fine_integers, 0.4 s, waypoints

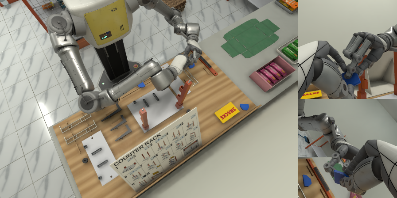R 520 230 977, 5 63 -77, -45 71 55, 0, tips 17 41 134, 18 56 135, 7 47 73, -11 43 65. L 517 237 968, 42 -75 -50, -76 1 -65, 19, tips 16 -26 122, 18 -74 123, 7 -48 68, -11 -46 61. Base. Camera 839 -190 1701, -33 19 -92, 54 84 -2
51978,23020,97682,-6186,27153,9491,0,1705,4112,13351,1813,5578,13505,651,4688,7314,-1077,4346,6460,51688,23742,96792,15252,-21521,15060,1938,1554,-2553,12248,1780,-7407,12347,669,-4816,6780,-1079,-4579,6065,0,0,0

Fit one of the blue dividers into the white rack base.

51976,23002,97693,-6195,27152,9473,47,2030,7140,11851,2411,2506,11773,653,4692,6921,-1078,4453,6158,51689,23760,96790,15253,-21526,15043,2080,1554,-2454,12248,1776,-7508,12346,670,-4819,6772,-1077,-4582,6058,5,7,1
